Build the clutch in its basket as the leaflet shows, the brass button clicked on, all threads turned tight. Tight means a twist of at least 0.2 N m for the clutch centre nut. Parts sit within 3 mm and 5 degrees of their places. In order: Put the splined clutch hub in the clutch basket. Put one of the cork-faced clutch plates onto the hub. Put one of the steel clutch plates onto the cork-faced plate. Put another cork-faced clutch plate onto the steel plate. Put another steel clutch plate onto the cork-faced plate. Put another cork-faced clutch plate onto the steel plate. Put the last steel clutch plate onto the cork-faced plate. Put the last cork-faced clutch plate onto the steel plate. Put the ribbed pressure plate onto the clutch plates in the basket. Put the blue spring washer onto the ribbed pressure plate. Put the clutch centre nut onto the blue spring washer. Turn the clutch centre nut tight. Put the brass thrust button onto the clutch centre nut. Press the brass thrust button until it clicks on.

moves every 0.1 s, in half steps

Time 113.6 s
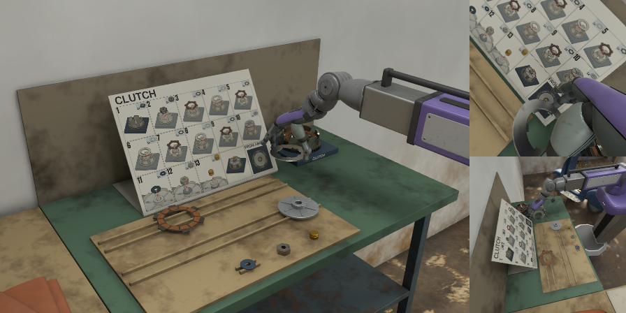C526 R535639545498600501421498562093t516486620i523616613m505595625r486618614l469609594e576591509

R570468584500482500500
R561472593500482502500
R548478598502482502500
R532486603502482502500
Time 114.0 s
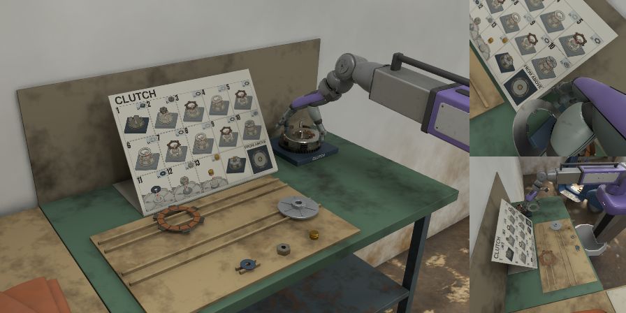C526 R546635563497600501414497551093t516486620i523616613m505595625r486618614l469609594e586587527

R522492606502482500500
R513496609500484500500
R509500610500486500500
R506500604500486502500
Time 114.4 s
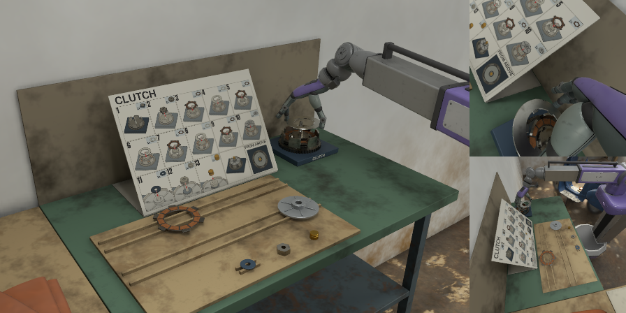C526 R548634584496600500409497541093t516486620i523616613m505595625r486618614l469609594e588586550

R505504592502488502500
R504520566502492502500
R504536540502494500500
R502544518
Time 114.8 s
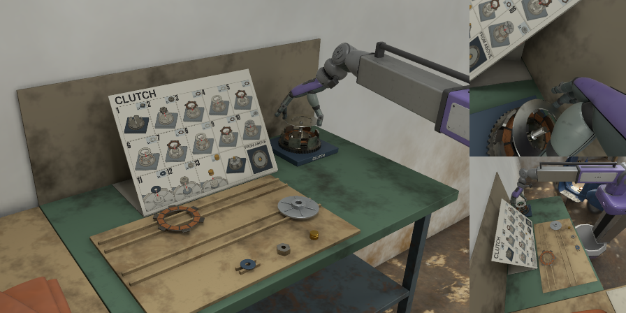C526 R549639596496600501407496536093t516486620i523616613m505595625r486618614l469609594e588590566

R501536506
R502522500
hold
hold
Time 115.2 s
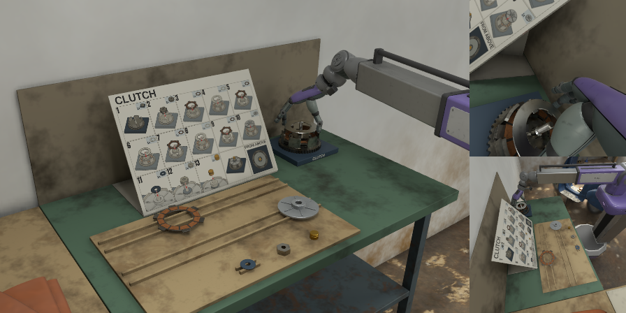C526 R549644597496600501407496536093t516486620i523616613m505595625r486618614l469609594e588595567

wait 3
R500496498
R500496496
hold
R502498498
hold
hold
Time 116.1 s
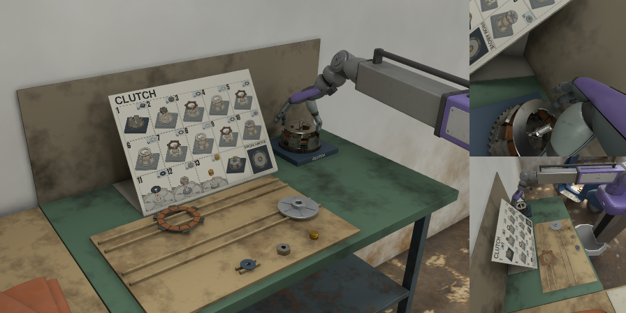C526 R548644596496600501407496536093t516486620i523616613m505595625r486618614l469609594e588595566

Ri501505496r499508495l499502499
hold
Ri501505496
Ri501505496
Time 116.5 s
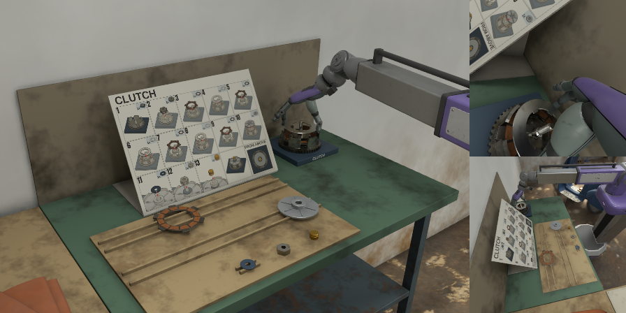C526 R548644596496600501407496536093t516486620i523622610m505595625r485625609l468610592e588595566

Ri501505496r500501499
Ri501505496
Ri501505496
hold
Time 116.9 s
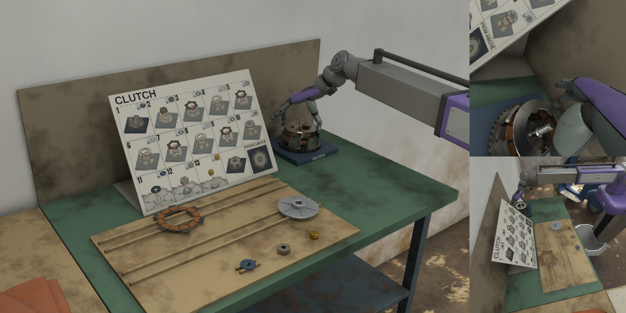C526 R548644596496600501407496536093t516486619i525628605m505595625r485626608l468610592e588595566

hold
R502502500496500502500
R502506502492500505500
R504514504491500507500
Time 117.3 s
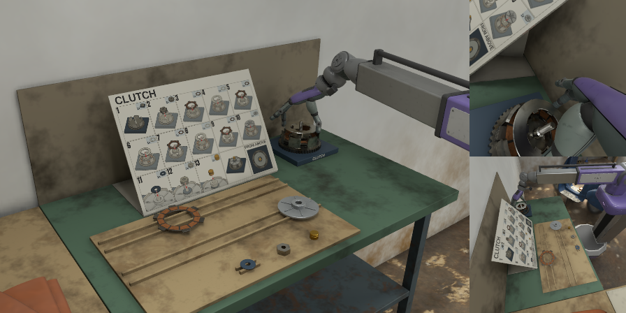C526 R548645597494600498407495536093t516486619i525629604m505595625r485626608l468610592e589595568

R504518502490500505500
R504520500492500505500
R502518500
R502512500
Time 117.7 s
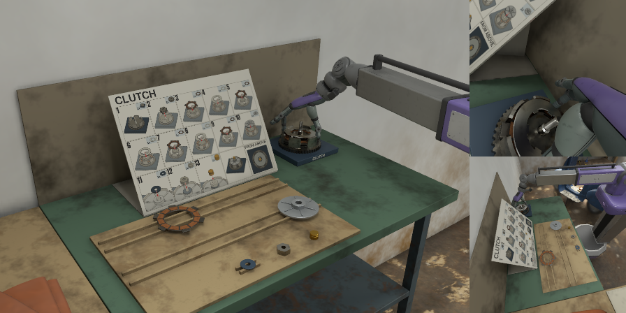C526 R548649597492599494407494536093t516486619i525629604m505595625r485626608l468610592e590600570

R502508500
R502502498
R500500496
hold
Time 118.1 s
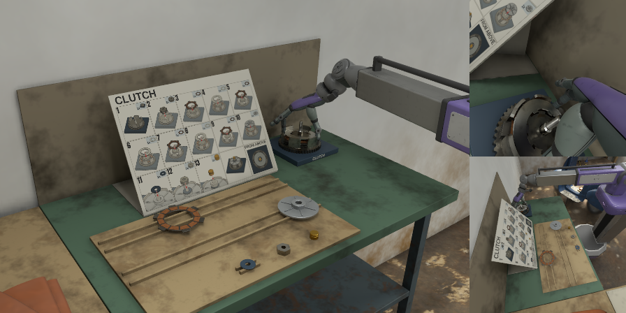C526 R548650597492599494407494536093t516486619i525629604m504595625r485626608l468610592e590601570

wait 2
Rt500506502m500493500
Rt500501500m500498500
Rt500499500m500501500
Ri500501499r500501499l500501499
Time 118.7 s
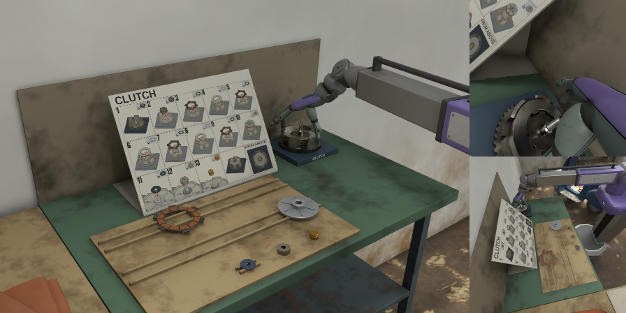C526 R548650597492599494407494536093t515484619i525629604m504596625r485626608l468610592e590601570

Rt499499500m500501501r500502499
Rt500499499i500502498m500501500r500502498l500502498
Rt498495498i500503497m500505499r500503497l500504496
Rt499491494i498499499m500513495r501500499l500506494
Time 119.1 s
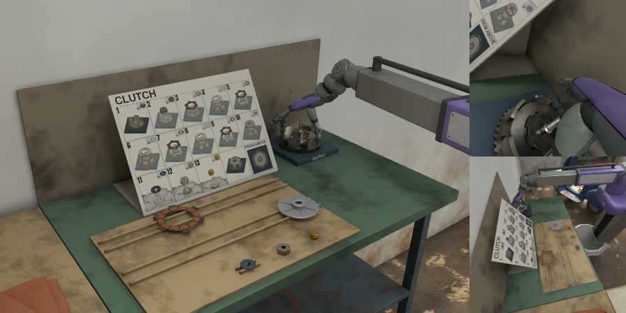C526 R548650597492599494407494536093t514482617i525632601m504599624r485629606l468614589e590601570

Rt500489493i498496502m500516492r501499500l502505495
Ri497490506m500516492r502493503l502502498
Rt505495497i498490507m500511494r501493504l502499501
Rt505495498i499492505r501494503l502498502
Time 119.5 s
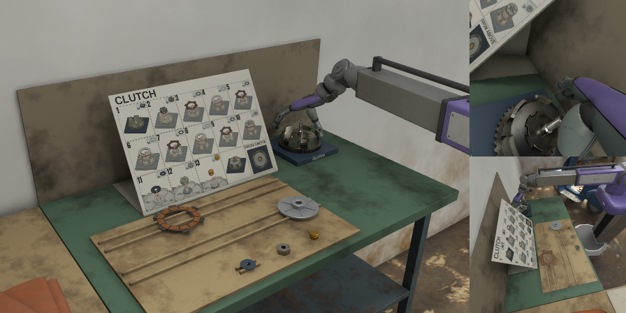C526 R548650597492599494407494536093t510477615i522622608m504617615r487623609l470616587e590601570

R502494498t505495499i499495503r500496502l502498502
R502480498t505498500m500501499
R502462500t503500500i500498501r500499501
R502444500t501502501
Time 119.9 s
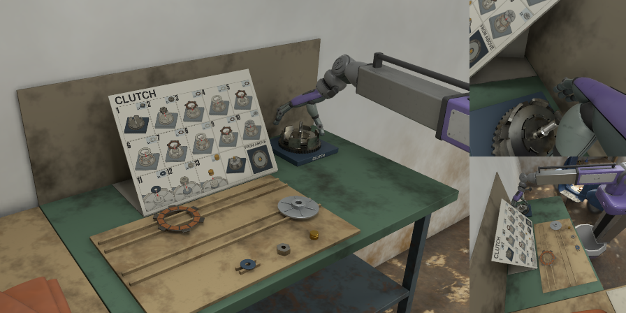C526 R548646597492599494407494536093t515474615i521618610m504619614r487620611l471615588e590598570

R502436500
R502436498
R502446500
R502466500
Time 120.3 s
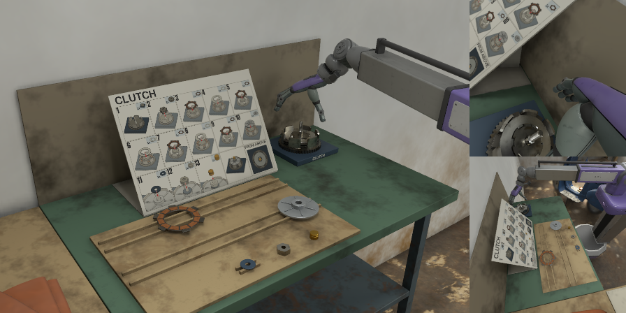C526 R548635597492599494407494536093t515475615i522618610m504619614r487620611l471615588e590588570

hold
hold
hold
R511498507502516500500
R518498516502530498500
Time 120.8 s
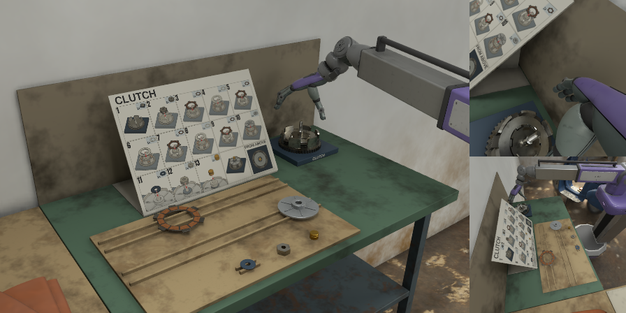C526 R549634597492599494408494539093t515475615i522618610m504619614r487620611l471615588e590587569

R520496520502540498500
R518496518504540498500
R516498517504540500500
R515498515504540500500
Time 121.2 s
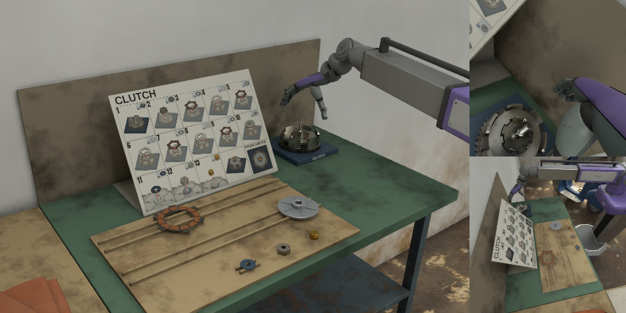C526 R552634601492600498422495562093t515475615i522618610m504619614r487620611l471615588e590587565

R513498515504540498500
R513498513504540498500
R513498513504538498500
R513498515504540498500
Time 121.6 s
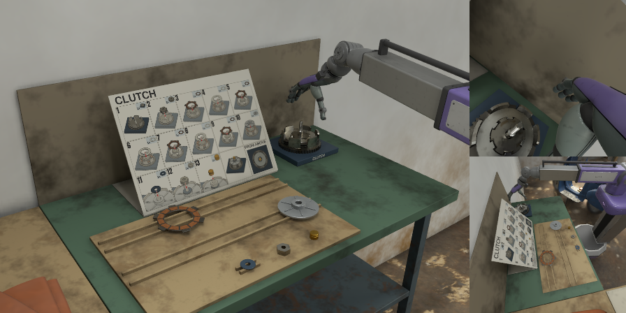C526 R554634604493600502441494580093t515475615i522618610m504619614r487620611l471615588e588587560

R513496515504540498500
R513496513504540498500
R513498513504538498500
R513498515504540498500
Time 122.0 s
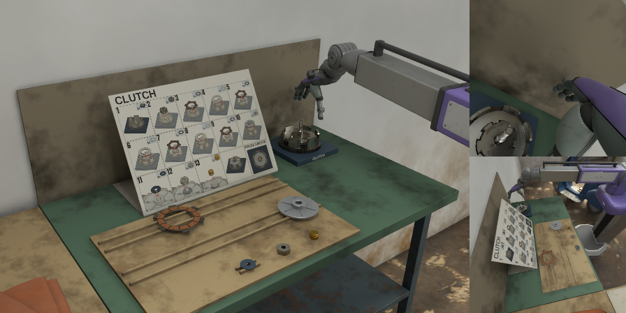C526 R557634608495600506464493593093t515475615i522618610m504619614r487620611l471615588e584587558

R513502515504540500500
R513504513504540500500
R511510511504540498500
R509516509504538498500
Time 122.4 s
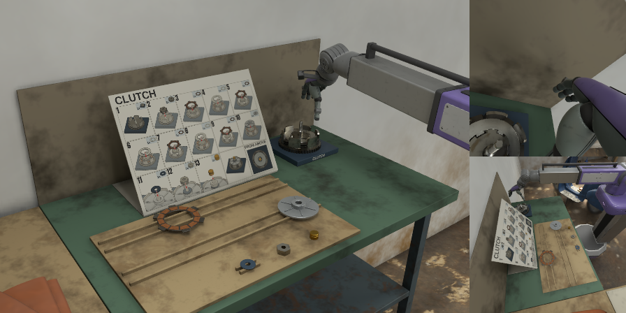C526 R559635611498600509491491599093t515475615i522618610m504619614r487620611l471615588e579589557

R507526505502536498500
R504536502502532498500
R502546500502522498500
R502550498
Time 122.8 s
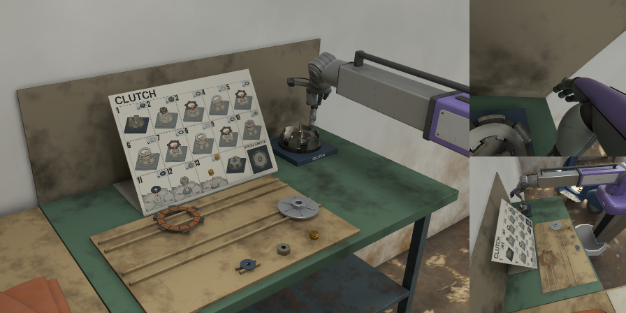C526 R560642612501599510512490599093t515475615i522618610m504619614r487620611l471615588e573595557

R502546498
R502534498
R502516500
hold
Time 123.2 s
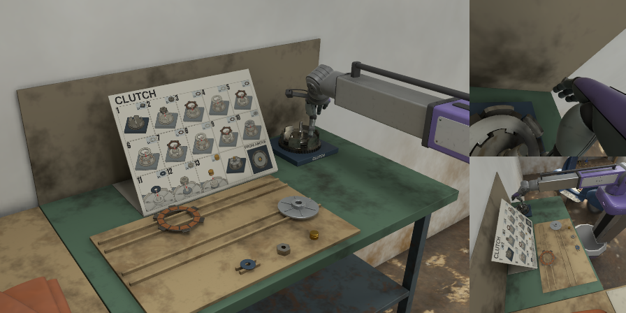C526 R560649612502599511512489599093t515475615i522618610m504619614r487620611l471615588e572601557

hold
R502500498t500501500
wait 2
R500500498
R500500496
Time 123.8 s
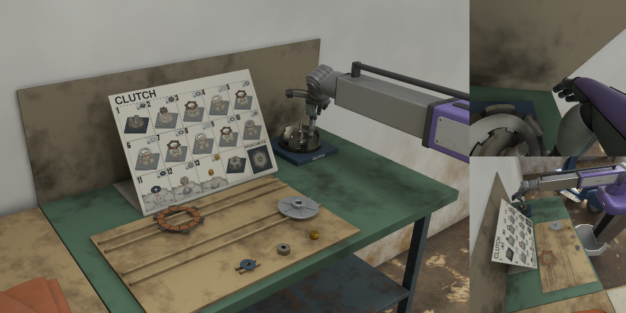C526 R560649611501599510512490599093t514476615i522618610m504619614r487620611l471615588e572601557

R497500494t501500500
hold
R497500494t502499500
R497500494
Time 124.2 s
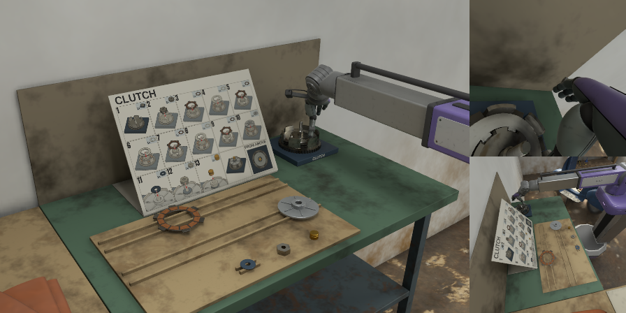C526 R559649611501600510512490599093t513477616i522618610m504619614r487620611l471615588e572601556

hold
Rt503497499
Rt504496498
hold
Rt505495498
Rt505495497
R499502494
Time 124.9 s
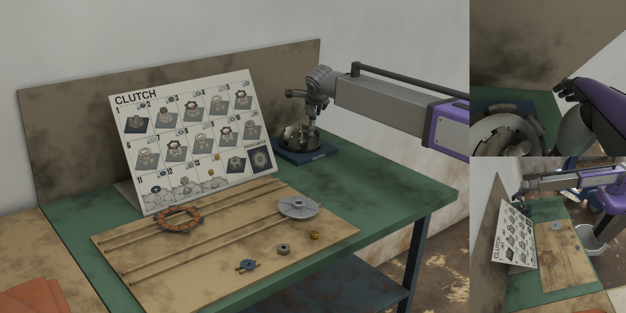C526 R559649611501600510512490599093t513477616i522618610m504619614r487620611l471615588e572601556

Rt505495497
Rt506495497
Rt506494497
R498500496t506494497
